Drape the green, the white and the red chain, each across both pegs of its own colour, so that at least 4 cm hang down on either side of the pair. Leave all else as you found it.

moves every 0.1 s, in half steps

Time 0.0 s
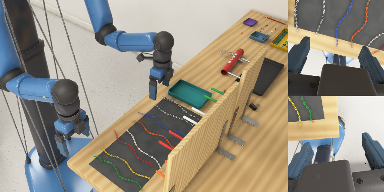C542 R445701411500600500446500416094e384668458 L519699480500600500446500416094e462663531

R500500500500500500460
R506508506500502500460
R516520513499504497460
R528536523498504496460
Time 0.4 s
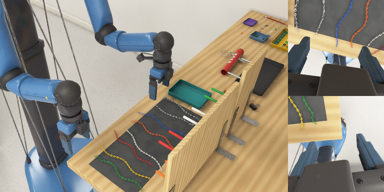C542 R447704413502600499444500417067e384668458 L519699480500600500446500416094e462663531

R538550533496506495471
R545558537494508494500
R545560537496510492500
R535548531497508493500
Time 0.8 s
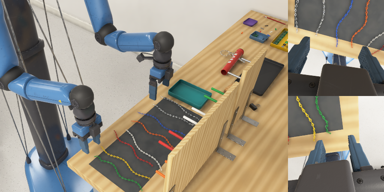C542 R457717421505600495439500421045e383668459 L519699480500600500446500416094e462663531

R524534521498504496500
R514518512499502497500
R504506505
hold
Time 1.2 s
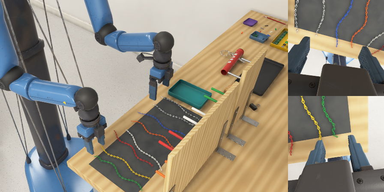C542 R460720423507600495438500421045e383668459 L519699480500600500446500416094e462663531

hold
R500502500500500500491
R506512499
R509524497502502501500
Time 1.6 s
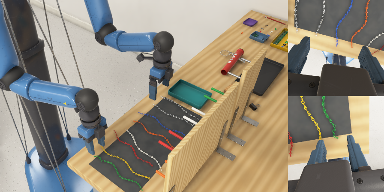C542 R460722423506600495438500422036e383668459 L519699480500600500446500416094e462663531

R513540494502502504500
R516552494504500505500
R513554494504500505500
R509548497
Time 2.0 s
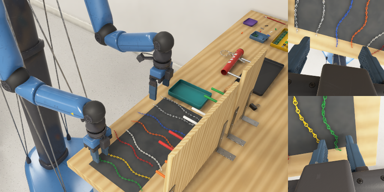C542 R463734422503600498437500422036e389668456 L519699480500600500446500416094e462663531

R504536498
R500524500
R500512500
R499508502500500500464
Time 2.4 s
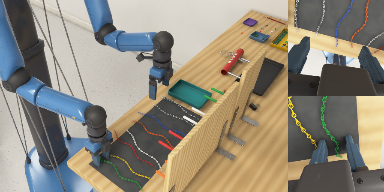C542 R464737422503600498437500422036e390667456 L518699481500600500446500416094e462663531

hold
hold
hold
hold
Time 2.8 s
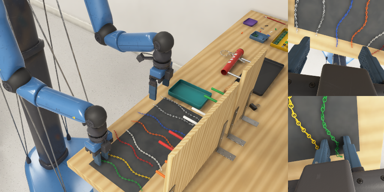C542 R464737422503600498437500422020e390667456 L519699480500600500446500416094e462663531

hold
hold
hold
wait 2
R500504500 L513500516
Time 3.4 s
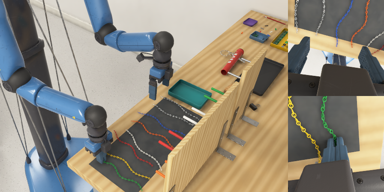C542 R464737422502600498437500422005e390667456 L519699481500600500446500416094e462663531

R501496498499500497500 L529500536
R506480494496500495500 L543500558
R513464492494500494500 L554498574
R517450489492500490500 L556498588
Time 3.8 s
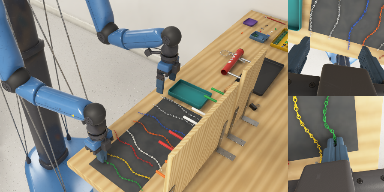C542 R465733421506600496437500422005e389668456 L528699492500600500446500416094e464663534

R520440485490500486500 L552500595
R525428481487500484500 L547500599
R530416477483500482500 L541500600
R536410471481500478500 L534500597
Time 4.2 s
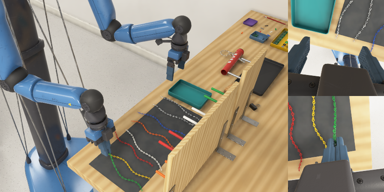C542 R471717416518597485437500422005e387668457 L539699514499600500446499416094e467663540

R538408468481500475500 L526500590
R540410469481500475500 L518500570
R544410474481500475500 L512500547
R546416485481500478500 L504498522
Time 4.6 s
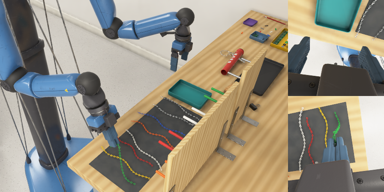C542 R480697410536589472437500422005e388668457 L543699530500600500446499416094e468663544

R549422495485500480500
R556430506488500482500
R560436518488500485500
R564444533491498489500
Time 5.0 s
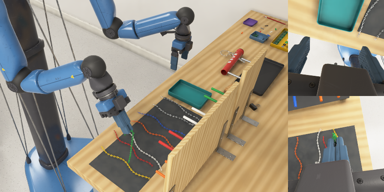C542 R492681411547580462437500422005e395667455 L543699530500600500446500416094e468663545

R568452546493498493500
R574456554494500494500
R577458561497500493500
R576462563498500496500
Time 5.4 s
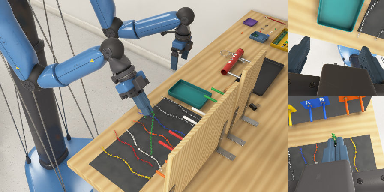C542 R509670423551575459438500422005e408664456 L543699530500600500446500416094e468663545

R576462563498500496500 L500500500
R575460564498500496500
R575460564498500496500
R576460563496498495500
